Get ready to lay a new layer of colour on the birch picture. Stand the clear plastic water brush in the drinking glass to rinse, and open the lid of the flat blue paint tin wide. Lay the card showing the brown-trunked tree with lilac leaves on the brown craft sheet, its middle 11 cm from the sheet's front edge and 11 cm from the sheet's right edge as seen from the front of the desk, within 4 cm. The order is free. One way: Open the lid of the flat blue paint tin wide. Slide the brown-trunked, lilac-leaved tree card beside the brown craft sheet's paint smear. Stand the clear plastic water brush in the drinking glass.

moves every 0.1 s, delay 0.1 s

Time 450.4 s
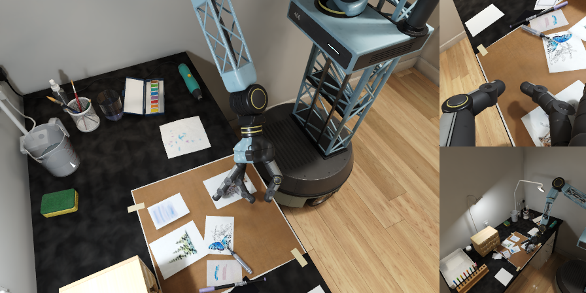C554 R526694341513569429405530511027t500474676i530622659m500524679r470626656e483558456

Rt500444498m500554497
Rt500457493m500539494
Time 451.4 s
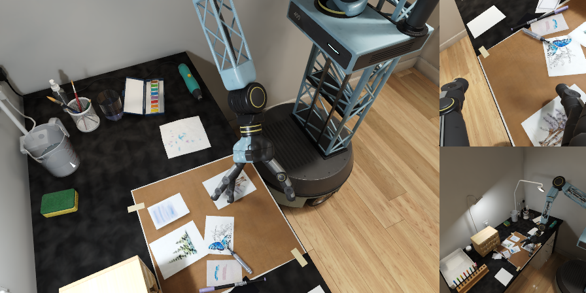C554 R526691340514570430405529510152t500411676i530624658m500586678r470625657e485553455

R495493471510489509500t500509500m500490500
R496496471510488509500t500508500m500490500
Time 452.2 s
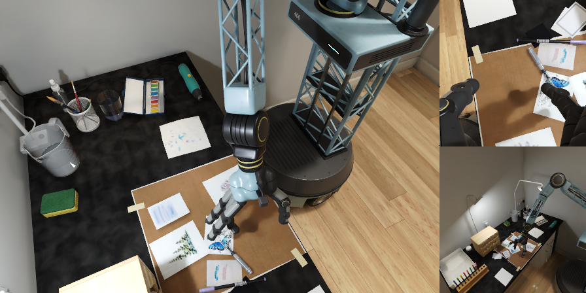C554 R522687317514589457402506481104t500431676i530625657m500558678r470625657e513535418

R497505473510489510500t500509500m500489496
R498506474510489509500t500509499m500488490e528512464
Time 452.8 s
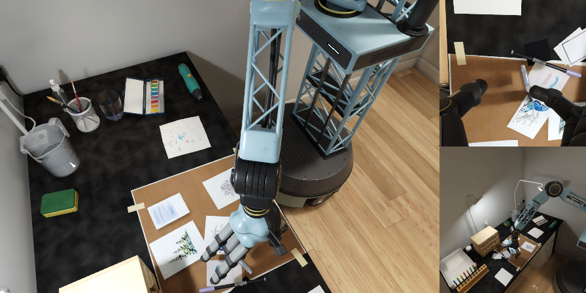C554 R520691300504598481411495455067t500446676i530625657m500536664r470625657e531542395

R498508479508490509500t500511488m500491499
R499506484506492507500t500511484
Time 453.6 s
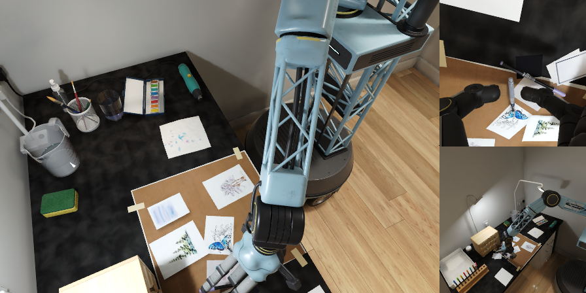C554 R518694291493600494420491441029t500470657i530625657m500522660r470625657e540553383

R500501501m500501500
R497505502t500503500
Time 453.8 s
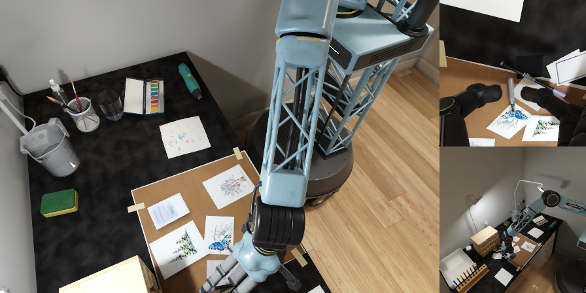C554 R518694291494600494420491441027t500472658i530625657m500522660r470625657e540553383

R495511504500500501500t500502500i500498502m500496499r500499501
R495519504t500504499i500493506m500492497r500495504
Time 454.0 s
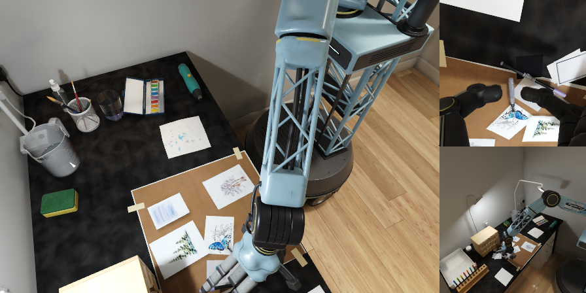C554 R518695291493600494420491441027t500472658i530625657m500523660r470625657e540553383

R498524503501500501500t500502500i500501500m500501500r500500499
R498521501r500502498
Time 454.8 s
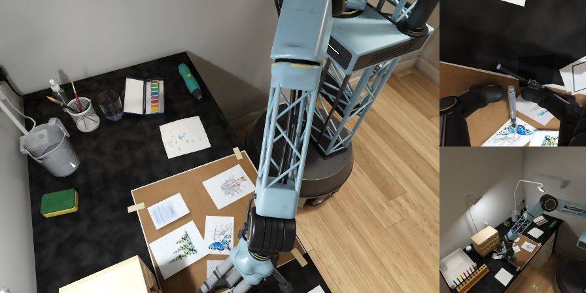C554 R517707292492600495420491441024t500475658i530624657m500523660r470625657e540561380

Rt500505500m500495500
Rm500495500
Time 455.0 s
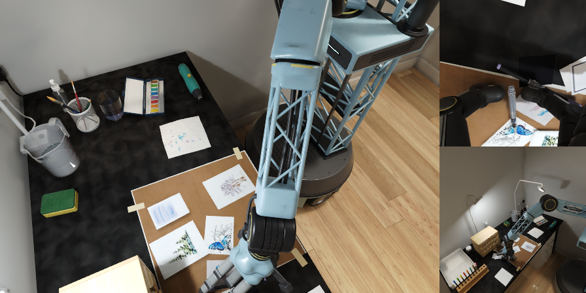C554 R517707292492600495420491441022t500476657i530625657m500522660r470625657e540561380

R500501501t500504500m500495500
Rt500503500m500495500
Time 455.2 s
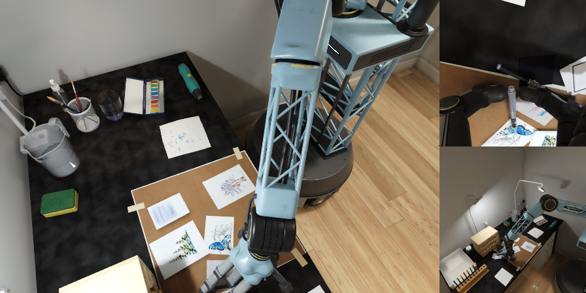C554 R517707292492600495420490441016t500479657i530625657m500518660r470625657e540561380

R500500500t500503501m500495500
Rt500503501m500495500
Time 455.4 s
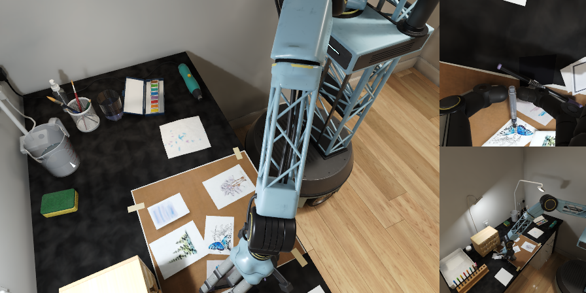C554 R517707292492600495420491441012t500480657i530625657m500516660r470625657e540561380

Rt500504500m500495500
Rt500500499m500498499
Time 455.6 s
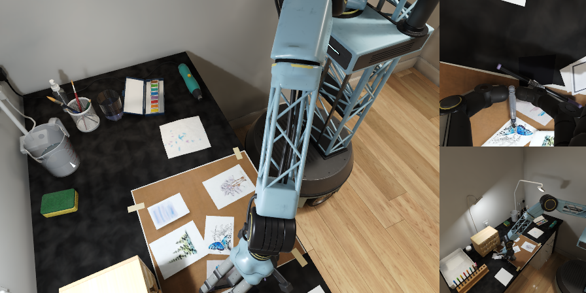C554 R517707292492600495420491441008t500482658i530625657m500513661r470625657e540561380

Rt500501499i500497503m500496497r500497503
Rt500501498i500493506m500495496r500493506
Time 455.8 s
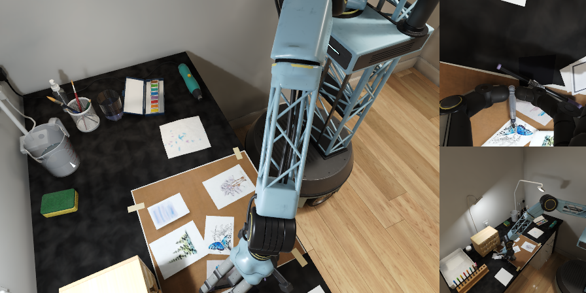C554 R517707292492600495420491441007t500482658i530625657m500513661r470625657e540561380

Rt500503499i500493506m500494497r500493506
Ri500493505m500495498r500494505
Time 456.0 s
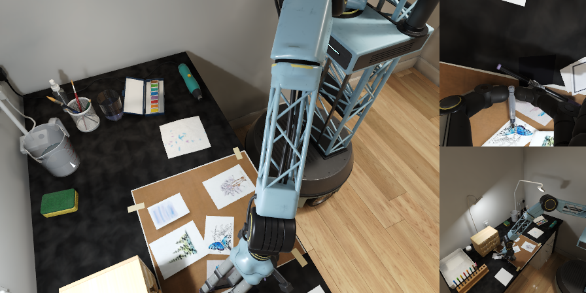C554 R517707292492600495420491441007t500482657i530622659m500512660r470622659e540561380

Ri500494505r500494505
Ri500493505
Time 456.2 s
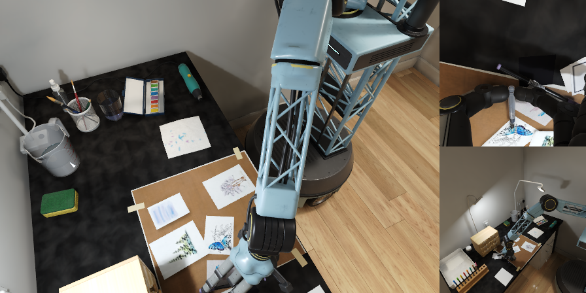C554 R517707292492600495420491441006t500482658i530616664m500512660r470618663e540561380

Rr500497502
R500495501i500499500r500499501
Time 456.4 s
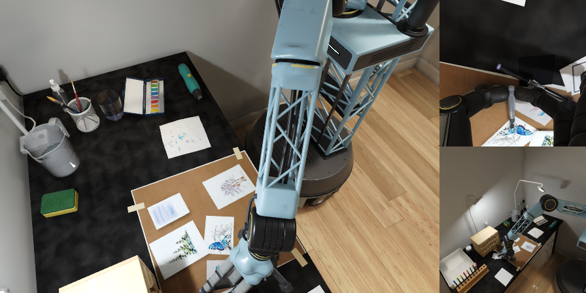C554 R517707292492600495420490441006t500482658i530612667m500512660r470616664e540561380

R501489501i500498501
R500480501498501500500
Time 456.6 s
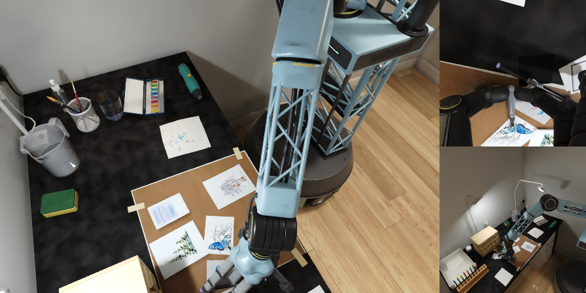C554 R517707292492600495420490441006t500482658i530611668m500512660r470614666e540560380

R498471502496503500500t500504498i500496503m500495497r500501499
R489466512494506500500i500494503m500494497r500499501
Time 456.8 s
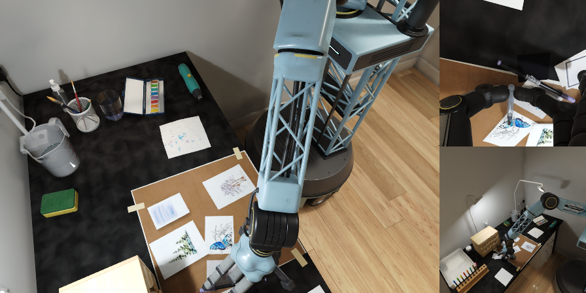C554 R517703292492599494420489442005t500483658i530610668m500511660r470614666e541557381

R478467525492509501500i500494503m500493497r500498502
R469472535490511501500t500505497i500494503m500492496r500497502e489458532
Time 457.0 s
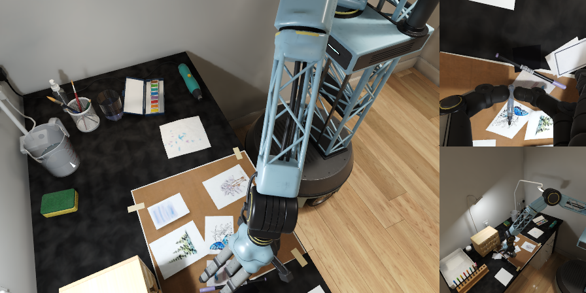C554 R515696294491599490417487445005t500483658i530607670m500511660r470613667e541550385

R467477538489511501500i500493504r500497502e487462534
R465482539490510501500i500493504r500498501
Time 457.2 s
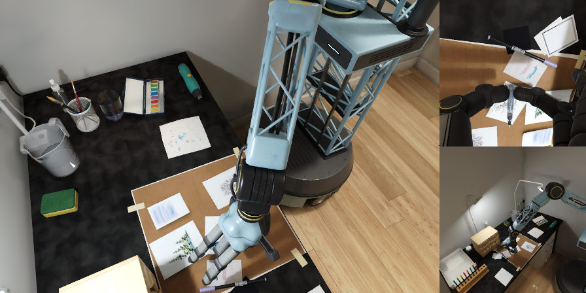C554 R507688303488597481412481456005t500483658i530602672m500511660r470609669e539540391

R465483539490510501500
R466482539490511501500
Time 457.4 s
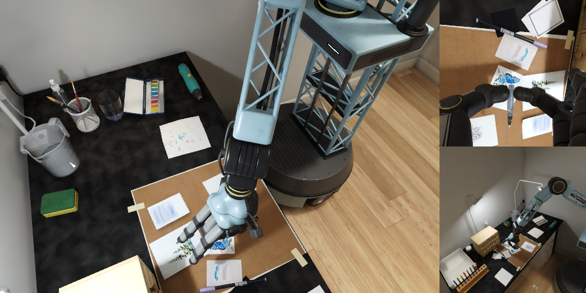C554 R501686309486596476410478462005t500483658i530599675m500511660r470607671e536533398

R466482539490511501500i500498501r500503498
R465483539490511501500
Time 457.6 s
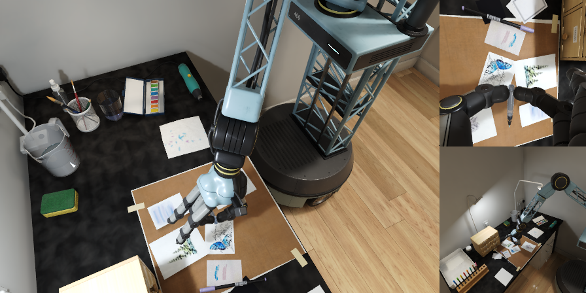C554 R492681319482593469407473473005t500483658i530597676m500511660r470604673e535527405

R465484539490510502500
R465484539490510502500
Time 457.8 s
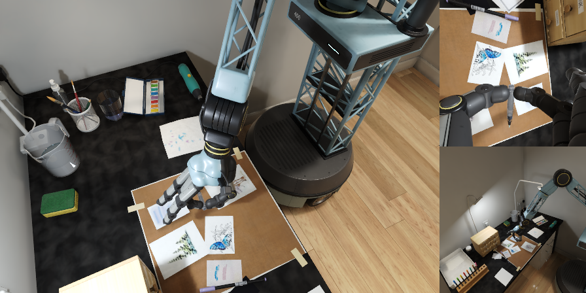C554 R484677328479590463406471483005t500483658i530596676m500511660r470604673e533522411

R466484538489511501500
R465485539489511501500
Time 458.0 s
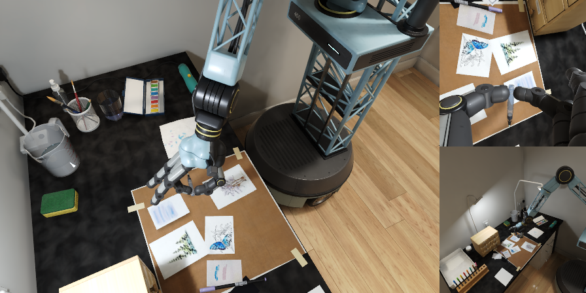C554 R477674336474587458405468493005t500483658i530596676m500511660r470605672e531518417

R465486540490511502500
R465487539490511502500e487492529
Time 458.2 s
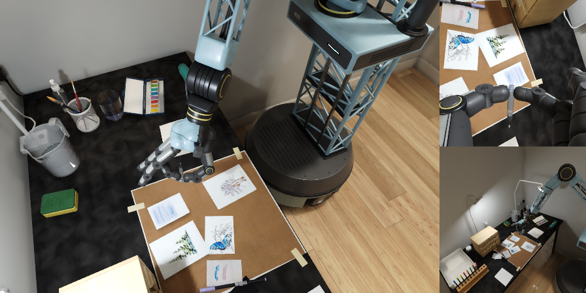C554 R469670344470583453406467503005t500483658i530596676m500511660r470605672e528516424

R465488539489511501500e484495531
R464489540489511501500
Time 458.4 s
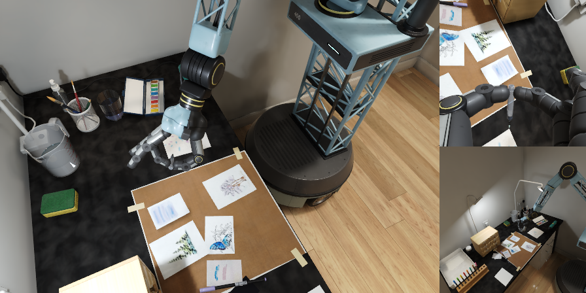C554 R462668352465579450407467513005t500483658i530596676m500511660r470605672e525514431

R464489540489511502500
R464490539489511502500
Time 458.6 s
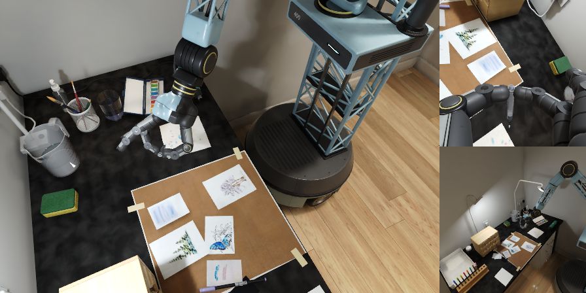C554 R456666359461576448408467521005t500483658i530595676m500511660r470605672e522513438

R465492539489511502500
R464492540489511502500
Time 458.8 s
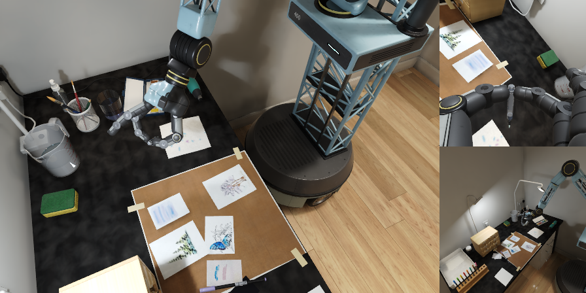C554 R446663369454570445411469534005t500483658i530595676m500511660r470605672e518513444

R465493540489511502500e482506529
R464494540488511502500e482508528
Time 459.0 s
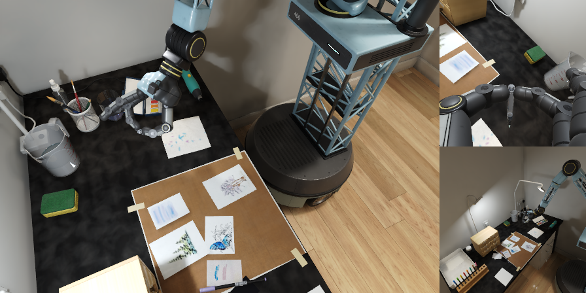C554 R438661378448564443415470544005t500483658i530595676m500511660r470605672e514513451

R464495540488511502500e482510527
R464496540489511502500e483511527
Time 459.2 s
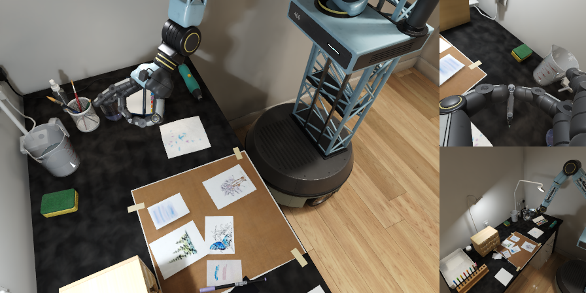C554 R433660384444560443418473551005t500483658i530595676m500511660r470605672e511515457

R464496540489511502500e483512526
R464497540489511502500e483513526
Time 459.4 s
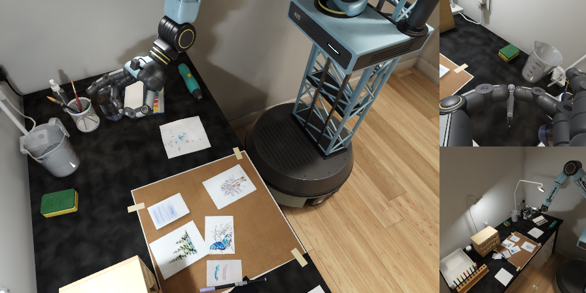C554 R423659395438553443424477561005t500483658i530595676m500511660r470605672e507517463

R464497540489511502500e483514525
R464497539488512502500e484515525
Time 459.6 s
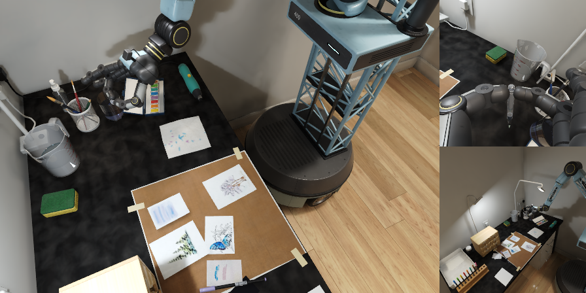C554 R417658402434549443428481567005t500483658i530595676m500511660r470605672e504520469

R464497539488512502500e485516524
R464497539489511502500e486516524
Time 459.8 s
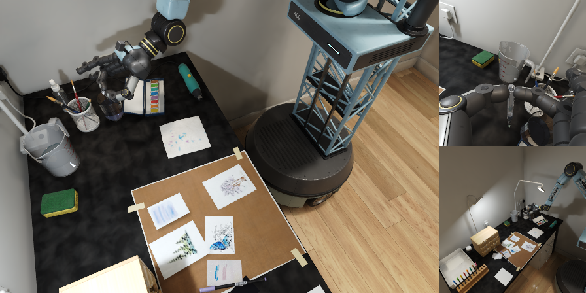C554 R407657412427542446436487576005t500483658i530595676m500511660r470605672e500523474

R465496539489511502500e488515523
R470497534490510502500
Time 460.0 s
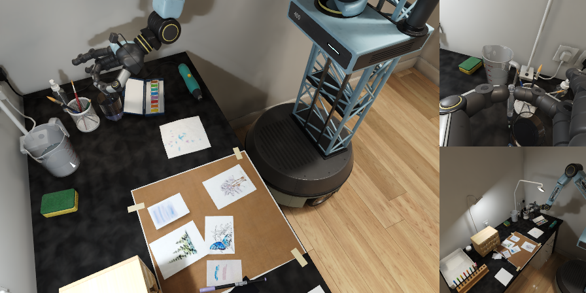C554 R401657419424538448441492580005t500483658i530595676m500511660r470605672e497526480

R476498526493508501500
R486498514496505501500
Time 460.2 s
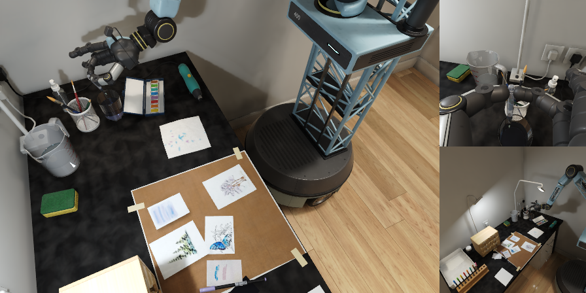C554 R393656428419533452449498586005t500483658i530595676m500511660r470605672e495529484

R496500505
hold
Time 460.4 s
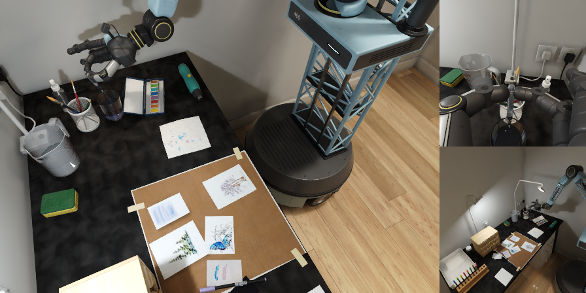C554 R391655430417531453451500587005t500483658i530595676m500511660r470605672e494530486

hold
R501508500
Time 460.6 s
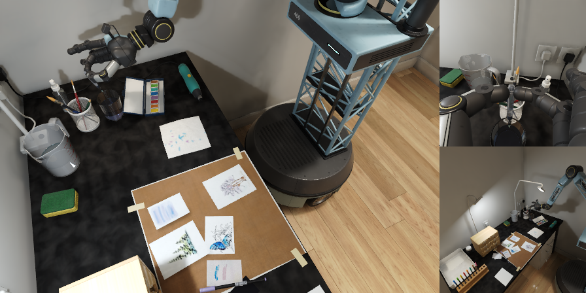C554 R391656430417531454451500587005t500483658i530595676m500511660r470605672e494531486

R503519501
R504529502
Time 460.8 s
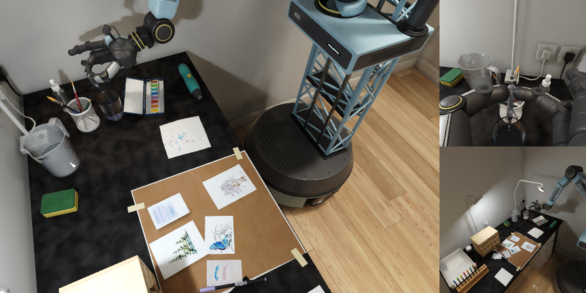C554 R391658430417531454451500587005t500483658i530595676m500511660r470605672e493531486

R505534502
R505536502
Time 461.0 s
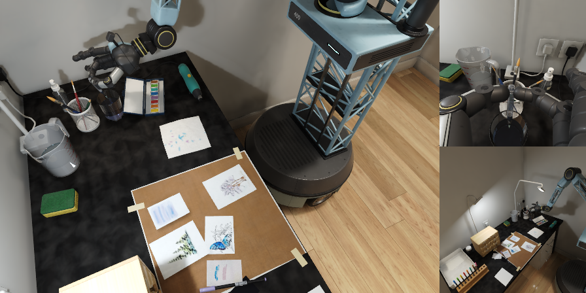C554 R392664431417531454451500587005t500483658i530595676m500511660r470605672e490536486

R505535501
R504530501e487525497
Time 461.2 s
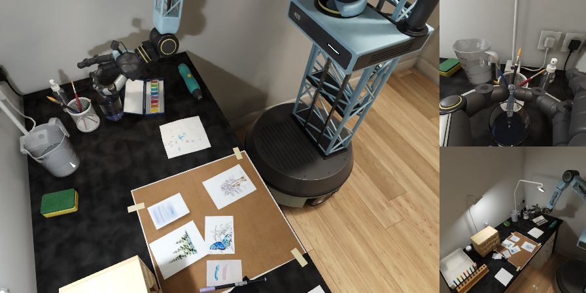C554 R393672431417531454451500587005t500483658i530595676m500511660r470605672e487542487

R504523501e490520497
R503513501e495510498
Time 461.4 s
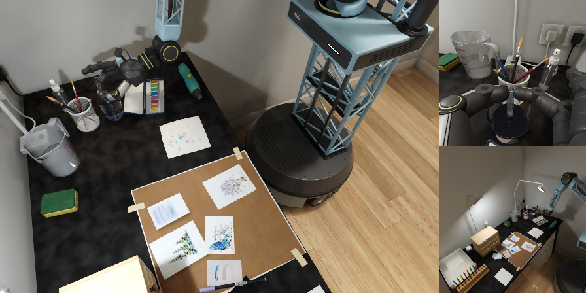C554 R393677431417531454451500587005t500483658i530595676m500511660r470605672e484547486

R501504501
hold
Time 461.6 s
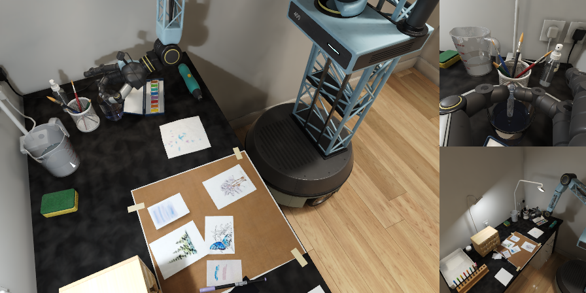C554 R394680431417531454451500587005t500483658i530595676m500511660r470605672e483550486

hold
R499500501t500504498i500499500m500494497r500502498
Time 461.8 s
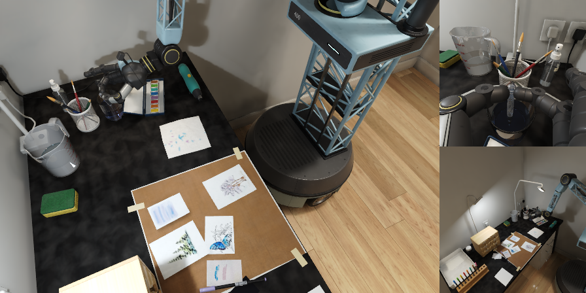C554 R394681431417531454451500587005t500483658i530595676m500511660r470605672e483550486

Rt500501499m500498499r500501499
Rt500499500i500501500m500501500r500501500
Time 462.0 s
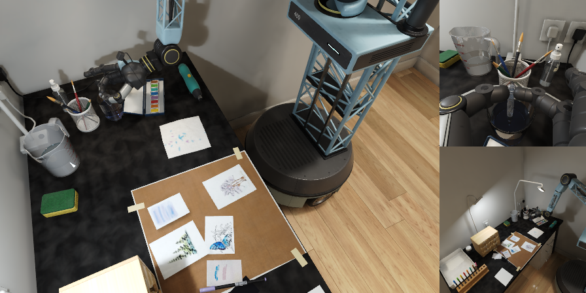C554 R394681431417531454451500587005t500483658i530595676m500511660r470604673e483550486

Ri500501500
R500499500t500499500m500502500
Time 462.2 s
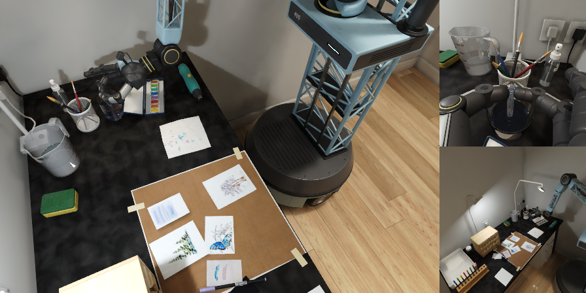C554 R394681431417531454451500587005t500483658i530596676m500511660r470603674e483550486

R501497501t500499500i500513493m500503500r500511493
R503491502t500495500i500517490m500506500r500513491
